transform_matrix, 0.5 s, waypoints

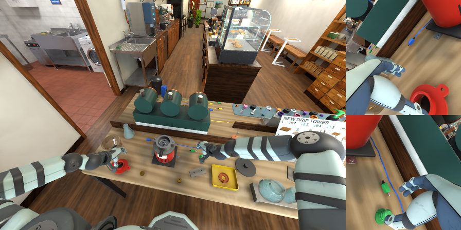R 510 -96 883, -1 4 -100, 90 43 1, 50, tips 13 8 105, 20 71 106, 6 71 105, -8 34 55. L 377 368 894, -1 -3 -100, -100 4 1, 80, tips 13 7 104, 20 -86 105, 6 -86 105, -9 -34 55. Base. Head 10 45. Camera 134 16 1563, 70 12 -71, 17 -98 0
right matrix: -0.427 0.904 -0.007 0.510 0.904 0.426 0.036 -0.096 0.035 0.009 -0.999 0.883; gripper: 0.050; thumb: 0.013 0.008 0.105; index: 0.020 0.071 0.106; middle: 0.006 0.071 0.105; ring: -0.008 0.034 0.055
left matrix: -0.039 -0.999 -0.014 0.377 -0.999 0.040 -0.031 0.368 0.032 0.013 -0.999 0.894; gripper: 0.080; thumb: 0.013 0.007 0.104; index: 0.020 -0.086 0.105; middle: 0.006 -0.086 0.105; ring: -0.009 -0.034 0.055
base: 0.000 0.000 0.000
head: 0.176 0.784

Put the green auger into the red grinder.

right matrix: -0.466 0.885 0.002 0.512 0.885 0.466 0.005 -0.113 0.004 0.004 -1.000 0.866
left matrix: -0.040 -0.999 -0.010 0.365 -0.999 0.040 -0.004 0.387 0.005 0.010 -1.000 0.880; index: 0.020 -0.085 0.105; middle: 0.006 -0.085 0.105; ring: -0.009 -0.034 0.056
